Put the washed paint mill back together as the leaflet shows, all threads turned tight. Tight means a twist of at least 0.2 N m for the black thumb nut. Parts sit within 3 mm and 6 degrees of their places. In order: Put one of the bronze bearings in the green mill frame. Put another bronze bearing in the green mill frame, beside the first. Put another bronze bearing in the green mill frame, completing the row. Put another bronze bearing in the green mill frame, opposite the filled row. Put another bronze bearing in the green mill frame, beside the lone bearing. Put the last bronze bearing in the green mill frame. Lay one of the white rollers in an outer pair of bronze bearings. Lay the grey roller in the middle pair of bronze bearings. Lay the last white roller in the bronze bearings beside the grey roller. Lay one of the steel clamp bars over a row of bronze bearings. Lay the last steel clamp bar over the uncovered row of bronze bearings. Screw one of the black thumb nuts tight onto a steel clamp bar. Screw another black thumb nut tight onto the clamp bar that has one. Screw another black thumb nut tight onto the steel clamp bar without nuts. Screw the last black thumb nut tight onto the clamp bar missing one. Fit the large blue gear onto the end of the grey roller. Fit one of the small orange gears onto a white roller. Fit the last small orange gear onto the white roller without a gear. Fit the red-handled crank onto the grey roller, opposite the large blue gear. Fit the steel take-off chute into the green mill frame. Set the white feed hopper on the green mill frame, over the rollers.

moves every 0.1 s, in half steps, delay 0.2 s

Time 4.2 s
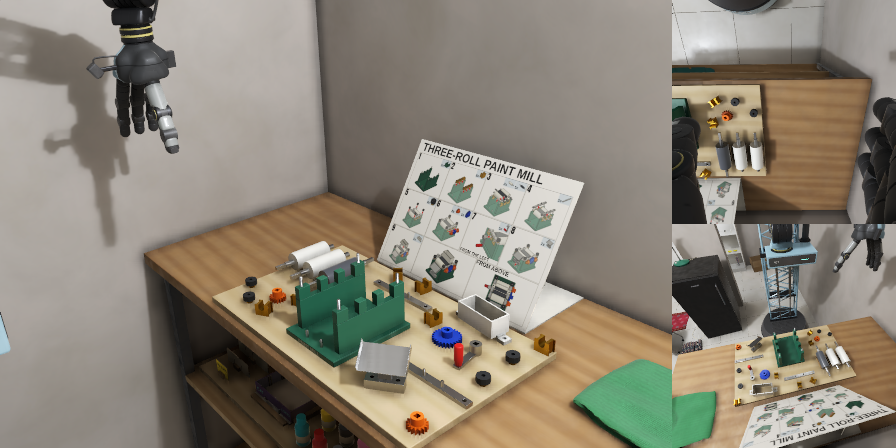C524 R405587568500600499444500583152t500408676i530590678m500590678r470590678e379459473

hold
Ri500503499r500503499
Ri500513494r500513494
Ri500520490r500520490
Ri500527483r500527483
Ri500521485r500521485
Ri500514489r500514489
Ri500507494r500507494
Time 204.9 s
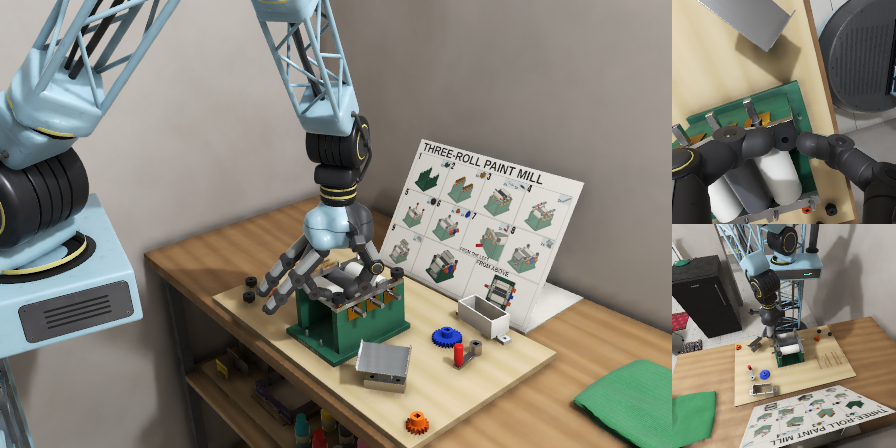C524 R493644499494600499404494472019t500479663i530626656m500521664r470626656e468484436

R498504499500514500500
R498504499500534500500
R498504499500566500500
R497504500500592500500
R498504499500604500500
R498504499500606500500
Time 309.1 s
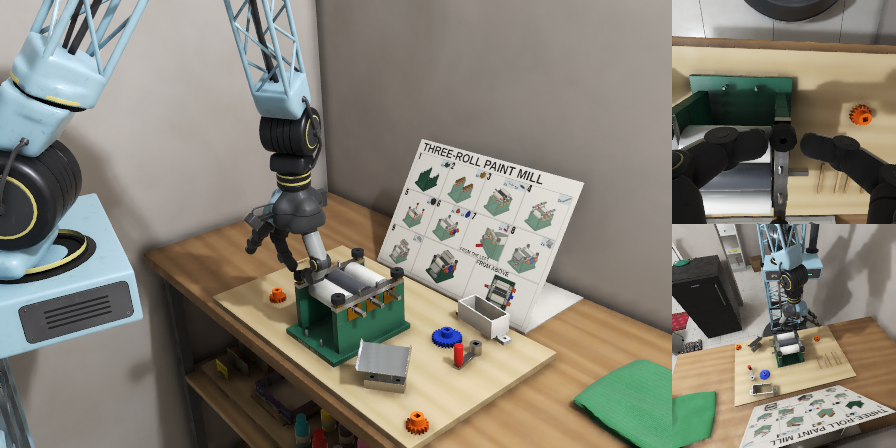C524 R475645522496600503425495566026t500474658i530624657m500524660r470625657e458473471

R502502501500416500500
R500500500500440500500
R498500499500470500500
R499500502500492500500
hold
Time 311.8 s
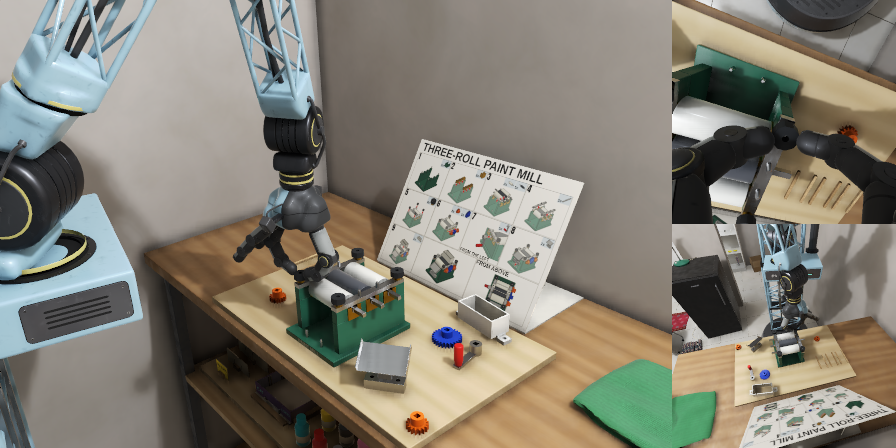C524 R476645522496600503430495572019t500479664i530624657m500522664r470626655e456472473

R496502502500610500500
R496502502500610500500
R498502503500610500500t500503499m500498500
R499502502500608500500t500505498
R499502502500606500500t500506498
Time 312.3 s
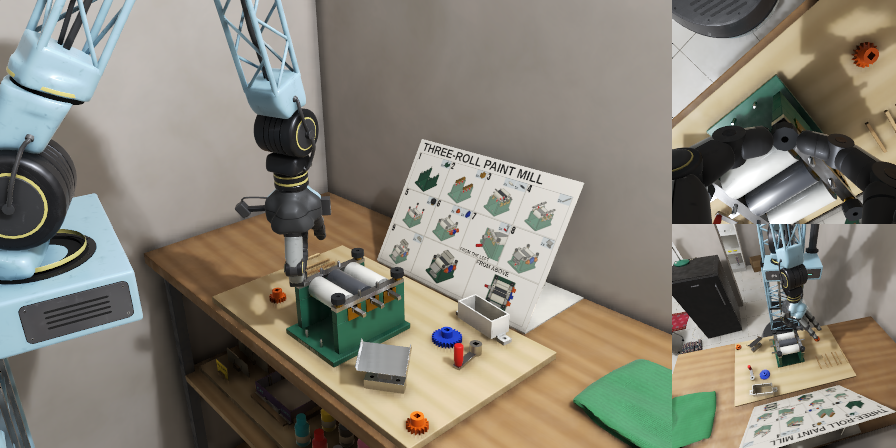C524 R475645522500600505516495599019t500478663i530624657m500521664r470626655e448468484

R499502504498606499500
R499502504498606499500
R500502503498606499500
R500502503500608500500
R502502504500612500500
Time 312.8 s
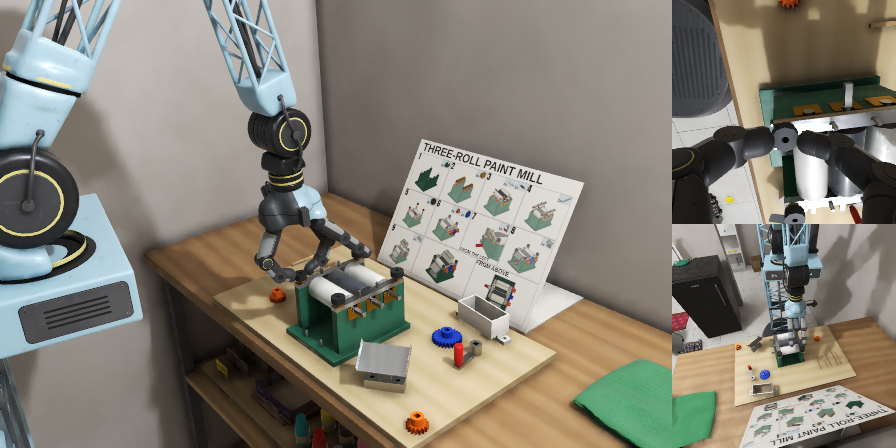C524 R475645522504600502592496539019t500479663i530624657m500522665r470626655e439467498

R503502502498616499500
R503502502498616499500t500501500
R503502502498616499500e473512552
R503502500500616500500
R503502500500616500500t500502499
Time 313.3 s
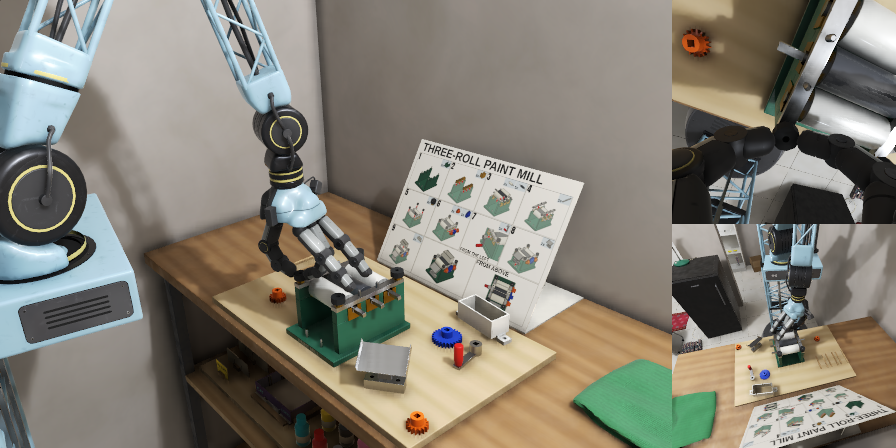C524 R475645522503600496572495430019t500479663i530624657m500522665r470626655e430469514

R502502501497616500500t500503499
R502502501497616500500m500498500
R501502498500614500500
R501502498500610500500
R501502498500592500500
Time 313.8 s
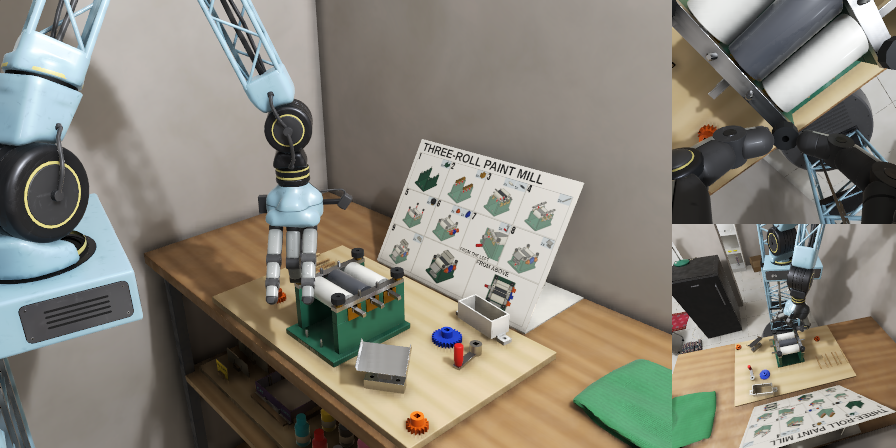C524 R475645522498600495481494402019t500479663i530624657m500522665r470626655e424472525

R500502500498568499500
R500502497498540499500
hold
hold
Rt500501500
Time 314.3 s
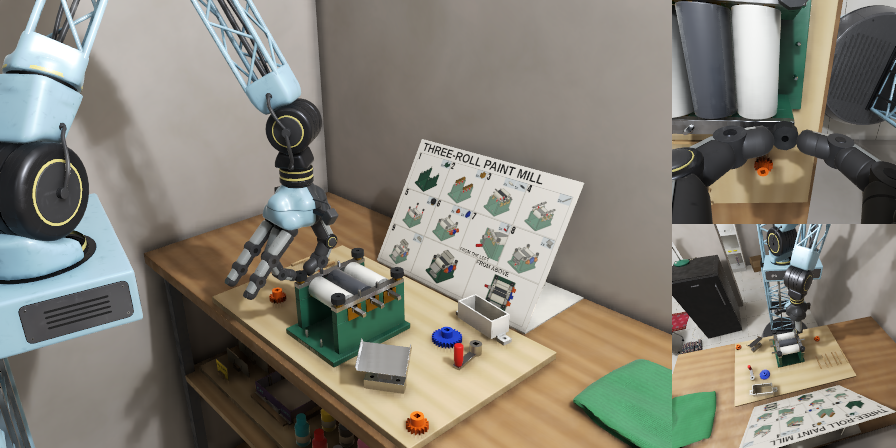C524 R476645522496600497419495441019t500479664i530624657m500521665r470626655e420476533

Rm500499500
Rt500500499m500501500
R498502499500498500500t500499500
R500502500500486500500m500501500
R500502500500466500500t500499500m500502500
R498502499500434500500t500497500m500503500
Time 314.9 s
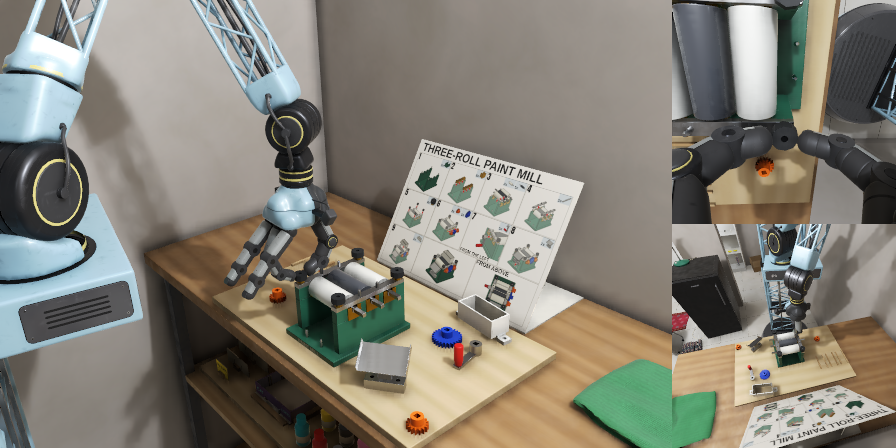C524 R475645522496600497420494440021t500477663i530624657m500522665r470626655e420476533

R498500499500406500500t500494499m500506498
R500498500500390500500t500494496m500503497r500499501
R500498500500386500500t500497495m500500496
R500500500500388500500t500501496m500498497
R500500500500388500500m500498498r500499501
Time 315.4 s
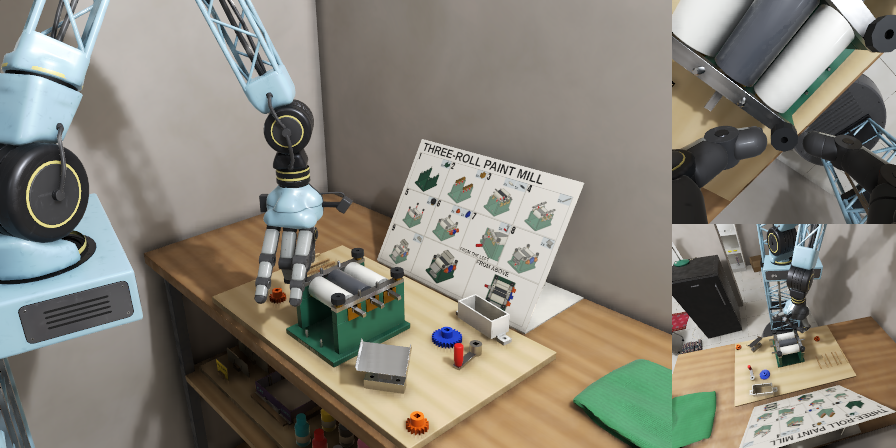C524 R475645522500600494498494400031t500472660i530624657m500526662r470626656e425472523

R500500500500386500500t500502499m500498499
R500500500500386500500
R498500499502388501500
R498498499500388503500
R500498497500390500500
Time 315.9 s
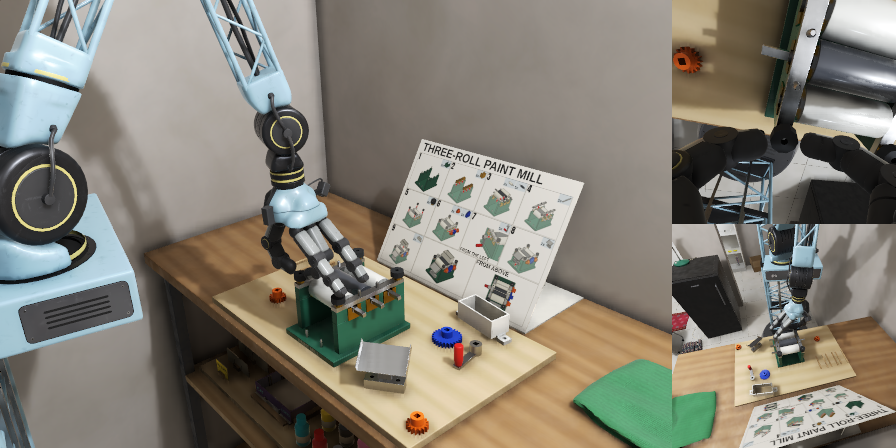C524 R475645522504600496582494443027t500474658i530624657m500524660r470625657e430469514

R500500500500392500500
R501500498502394501500
R501500498502394501500
R501498498502394501500
R501500498500396500500
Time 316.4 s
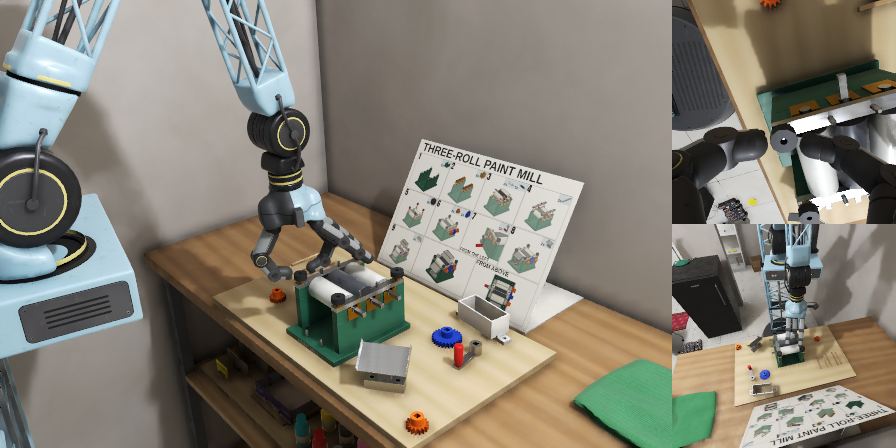C524 R475645522505600502591495542026t500474658i530624657m500524660r470625657e439467500

R501500498500396500500
R501500498499396502500
R501500498500394503500
R501502498500394503500
R501502498502394501500
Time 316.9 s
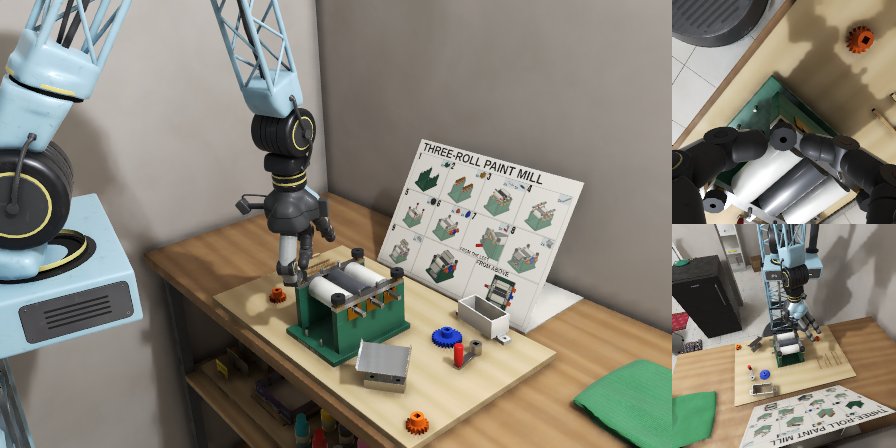C524 R475645522501600504512496599026t500474658i530624657m500524660r470625657e447468486

R500500500502392501500
R500500500500392500500
R502500501500396500500
R500500503500398500500
R500500500502398501500
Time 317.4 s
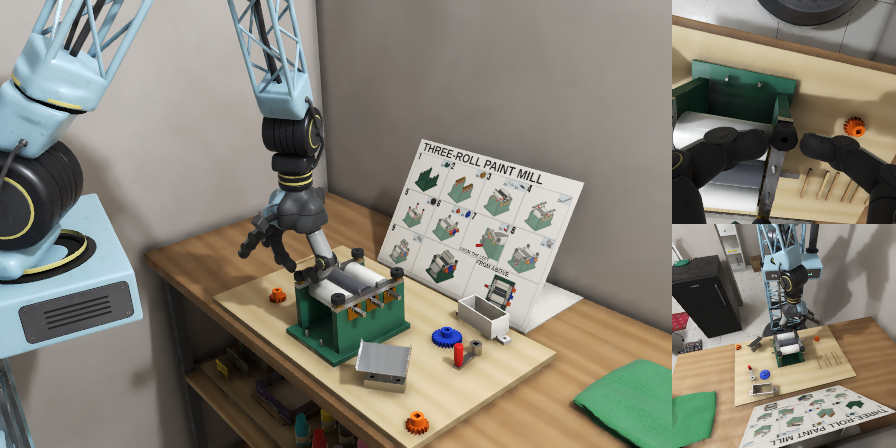C524 R475645522496600502421495561026t500474658i530624657m500524660r470625657e458473471

R500502500502398501500
R500502500500398500500
R499500502500398500500
R499500502500410500500e529528466
R500500500500430500500
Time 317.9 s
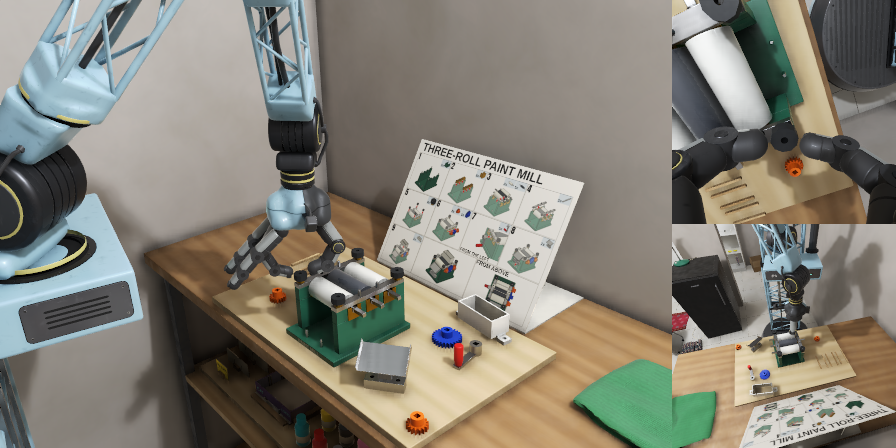C524 R475645522495600498409494458026t500474658i530624657m500524660r470625657e469481457

R500500500500458500500
R500500500500484500500
hold
hold
Rt500500502m500498501r500501499
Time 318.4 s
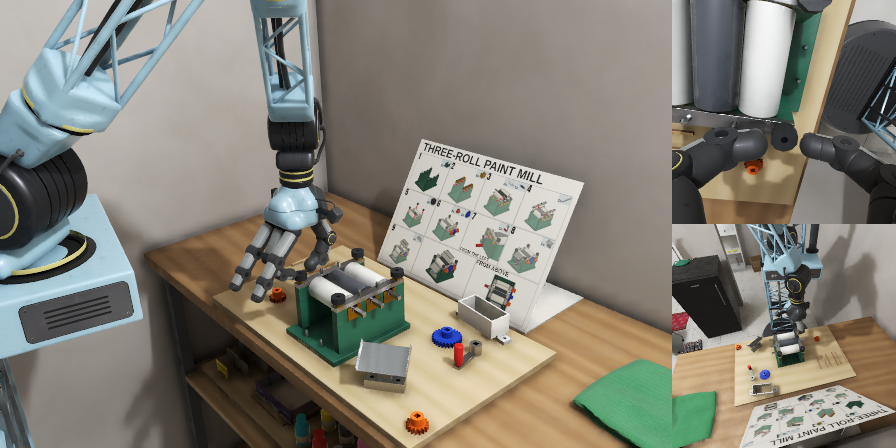C524 R475645522496600496430494429026t500474658i530624657m500524660r470625657e472485453

Rt500502502
Rt500502502
Rt500502502m500498501r500501499
Rt500502502r500501499
Rt500502502m500498501
Rt500503501
Rt500503501m500498501
Rt500503501
Rt500503501
Rt500504500m500498501
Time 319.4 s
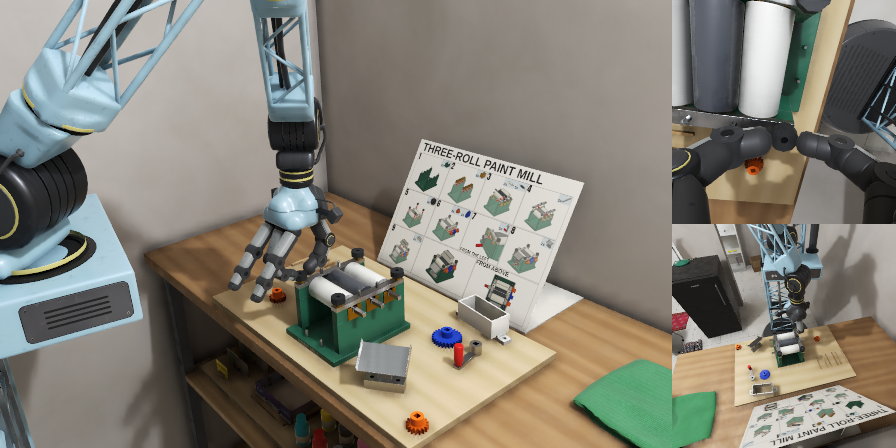C524 R475645522496600496429494430019t500478663i530624657m500521663r470627655e472484453

Rt500505500
Rt500505499
R498502499500502500500m500498501
R498504499500516500500
R498504499500534500500
R498504499500564500500
R498502499500590500500
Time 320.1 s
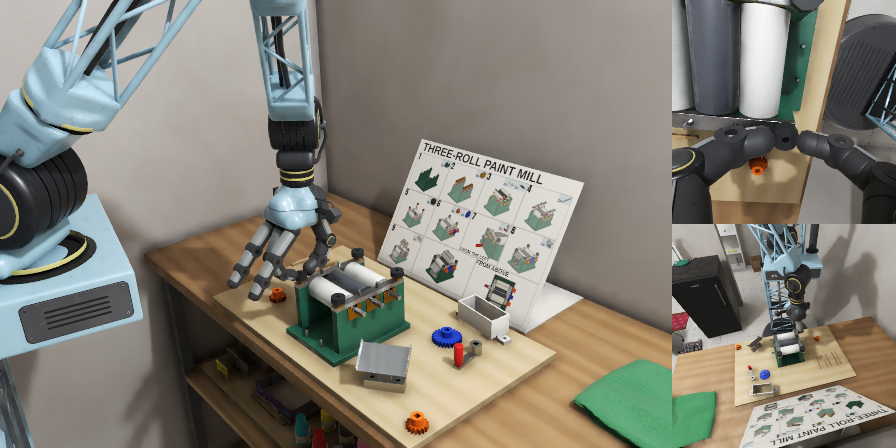C524 R476645522495600496424494436018t500479664i530624657m500521665r470627655e472484454

R498502499500602500500
R498504499500604500500
R497502498500604500500
R496502499500604500500
R497502500500604500500
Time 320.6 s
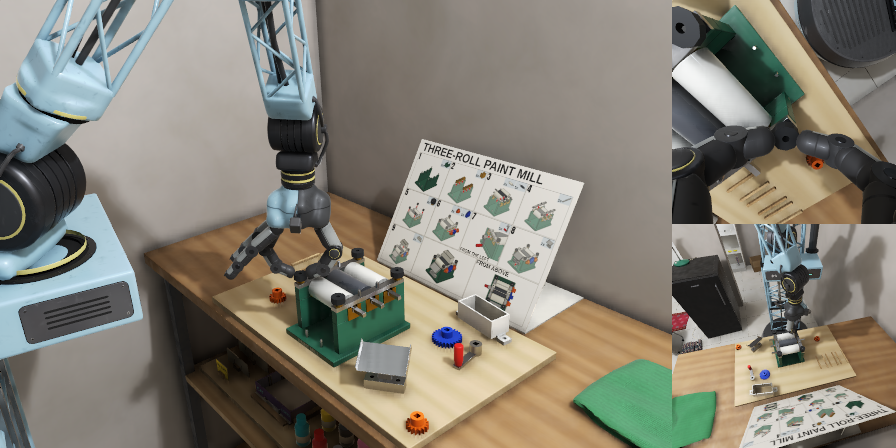C524 R476645522495600501404495526018t500480664i530624657m500521665r470627655e463476464

R497502500500606500500
R497502500500608500500t500501499
R497502500500608500500t500500499m500498500
R497502500500608500500
R497502500500610500500t500502499
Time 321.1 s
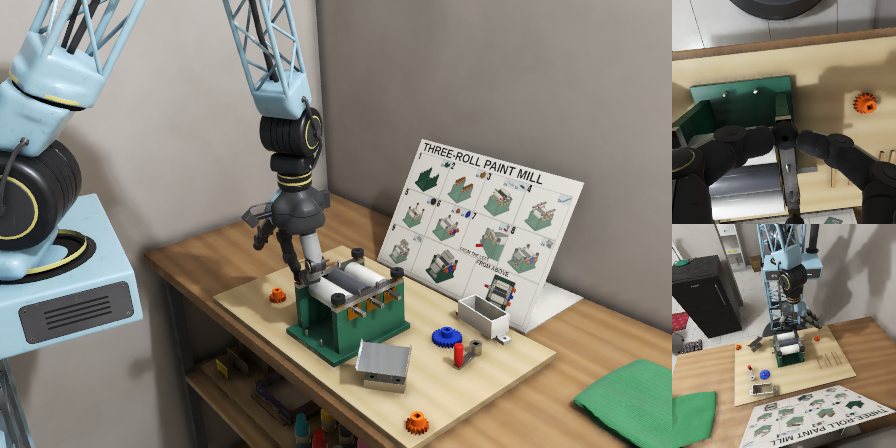C524 R476645522498600504461495592019t500479664i530624657m500521665r470627655e455471475

R499502502500610500500t500503499
R499502502500608500500t500505499
R499502502498608499500
R499500502498608499500
R499500504500610500500t500501500
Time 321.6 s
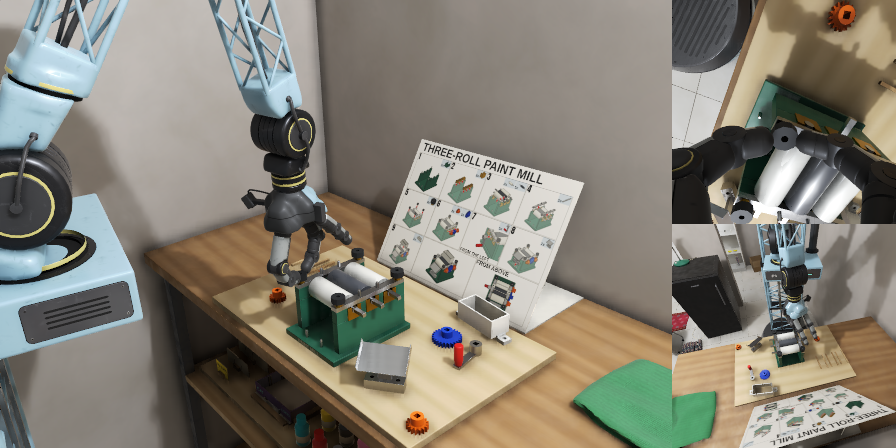C524 R475645521502600504558495581019t500479663i530624657m500521665r470627655e446468488

R500502503500610500500t500502499
R500502503498608499500m500498500
R500502503498608499500t500503499
R500502503498608499500t500504499
R502502501500608500500e475508549
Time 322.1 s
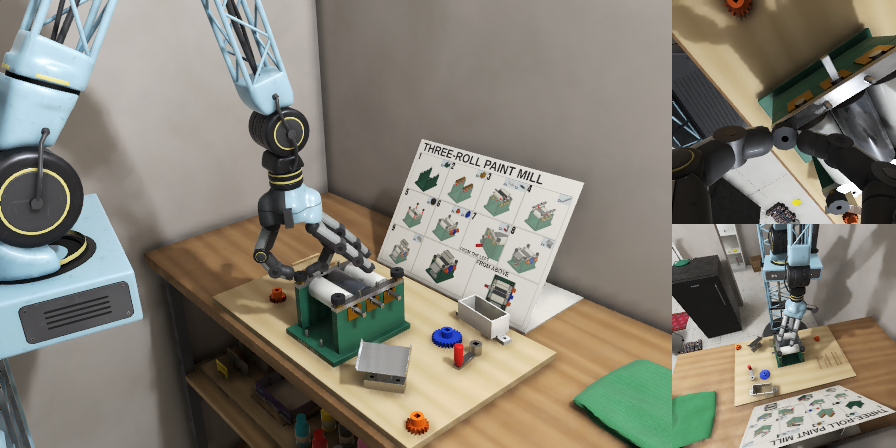C524 R475645522504600499598496482019t500479663i530624657m500521666r470627655e435467506

R502502501500608500500
R503502500498608499500
R502502501498608499500
R500502500500608500500
R501502498500594500500
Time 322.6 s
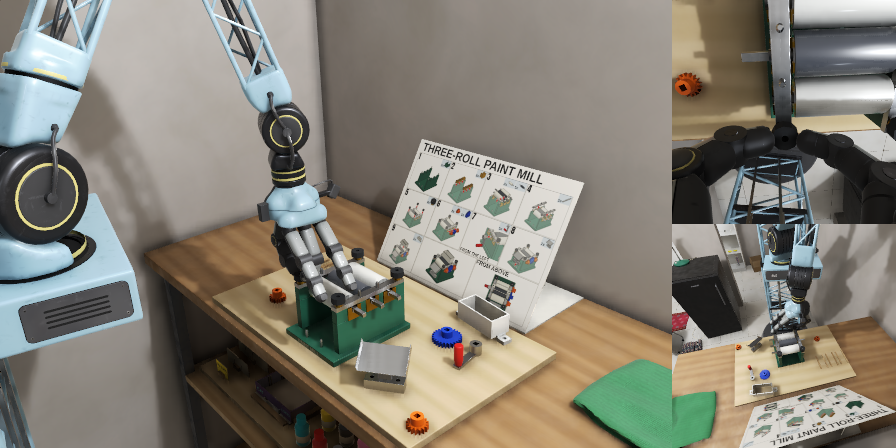C524 R475645522502600495545495411018t500479664i530624657m500521666r470627655e429469516

R501502498500570500500
R501502498500542500500
hold
hold
R498502499t500499500
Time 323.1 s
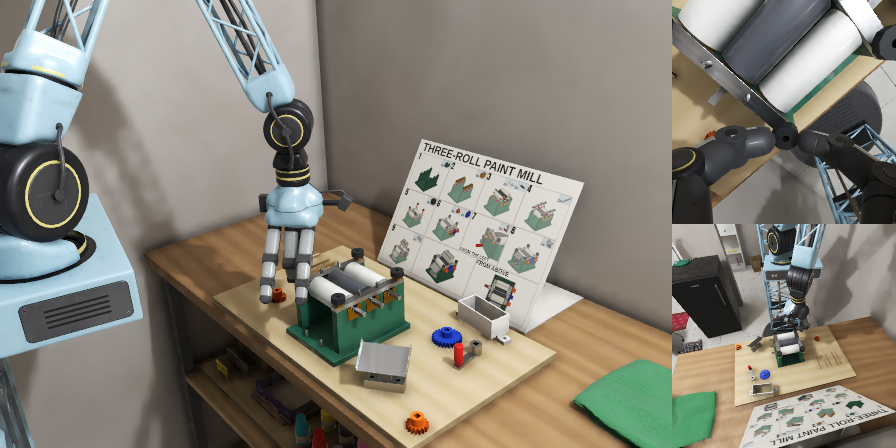C524 R475645522499600495481495402018t500480664i530624657m500522666r470627655e424472525

Rt500499500m500499500
Rt500501500m500501500
R498502499499498502500t500501500
R498502499499486502500t500499500m500501500
R500502500500466500500m500501500
R500502497500434500500t500497500m500502500
R500500497500408500500t500494499m500505499
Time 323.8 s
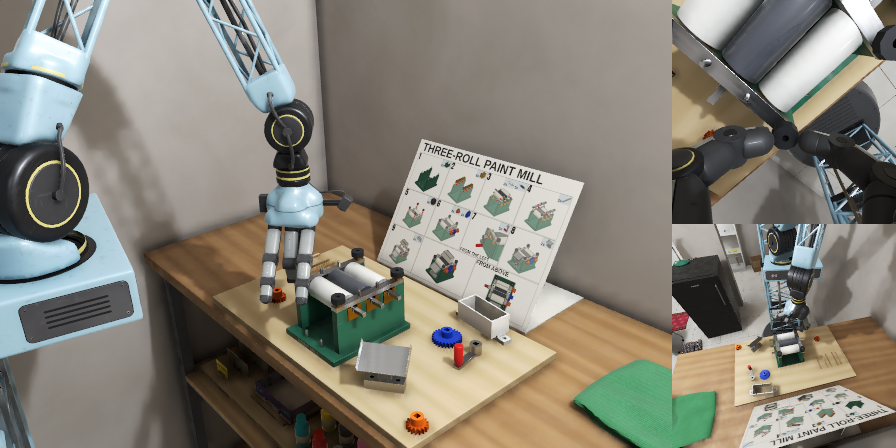C524 R475645522499600495490494401021t500478664i530624657m500523666r470627655e425472524

R500500500500396500500t500493496m500504496r500499501
R500500500501394498500t500495495m500501496
R500500500501394498500t500500496m500498496r500498501
R500498500500394500500r500499501
R498498499500396503500t500502499m500498499
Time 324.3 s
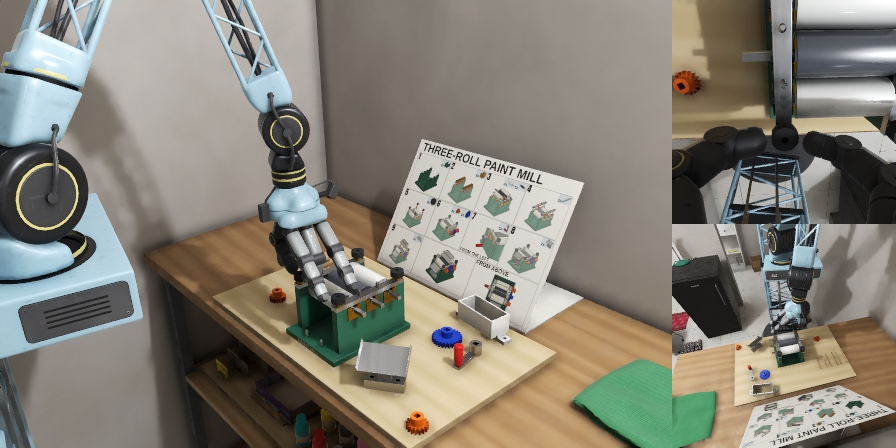C524 R475645522504600496572495430031t500472660i530624657m500526662r470626656e431469513

R500500497502396501500
R501500498502396501500m500499499r500499501
R501500498500394500500
R500500500500394500500
R501500498502396501500
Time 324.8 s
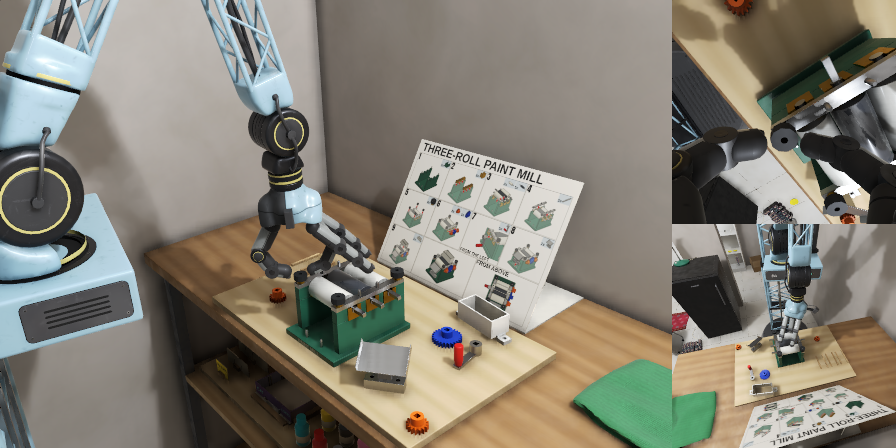C524 R475645522505600501597495524027t500474658i530624657m500524660r470625657e439467500

R501500498500396503500
R501500498499396502500
R500500500500396500500
R501500498502396501500
R501500498499394502500e543514440
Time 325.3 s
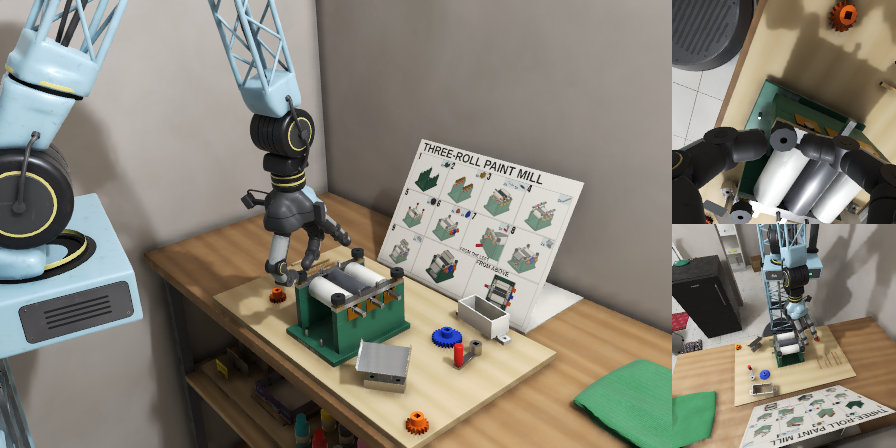C524 R475645522502600503540496591026t500474658i530624657m500524660r470625657e446468490

R503502500499394502500
R500502500500396500500
R500500500500396500500
R500500500500396500500
R500502500500396500500
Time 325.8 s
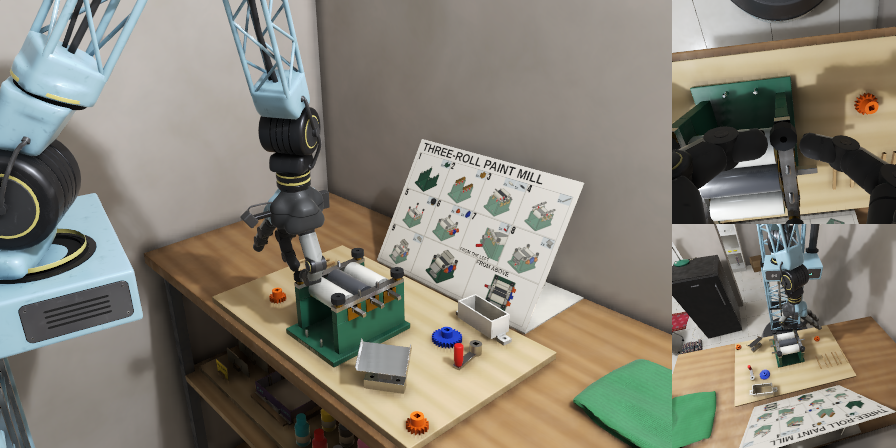C524 R475645522498600503444496582026t500474658i530624657m500524660r470625657e456471475

R500502500500394500500
R500500500500398500500
R500500500500418500500
R500500500501440498500
R499500502501468498500
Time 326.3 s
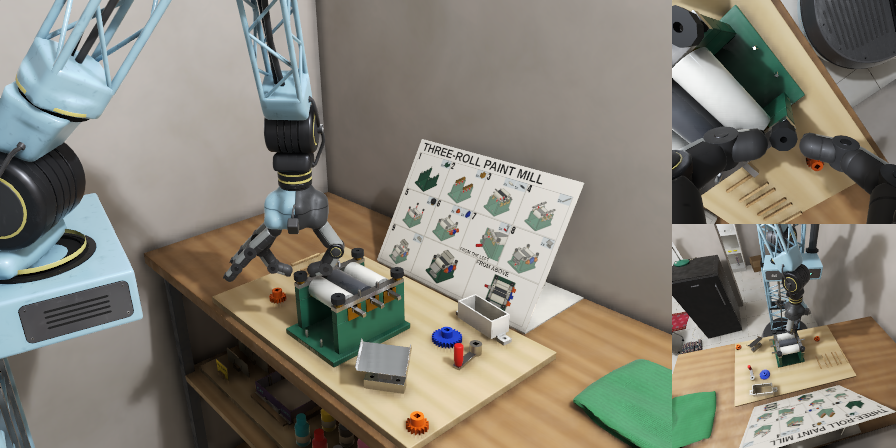C524 R475645522496600500400496497026t500474658i530624657m500524660r470625657e465477463

R499500502500490500500
R500500500
hold
Rt500501499m500499500
Rt500505499m500495500
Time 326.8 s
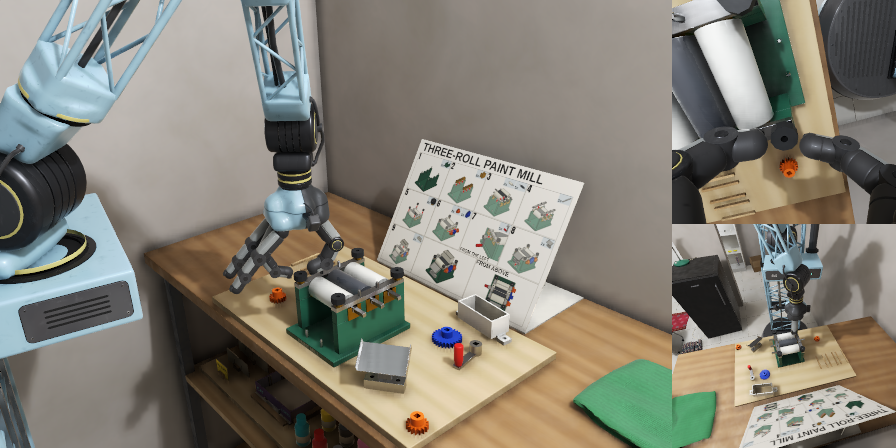C524 R475645522497600499405497468026t500474658i530624657m500524660r470625657e467479460

hold
Rt500504500m500495500
Rt500503500m500495500
Rt500503500m500501500
Rt500499500m500499500
Rt500504497i500497503m500490495r500497502
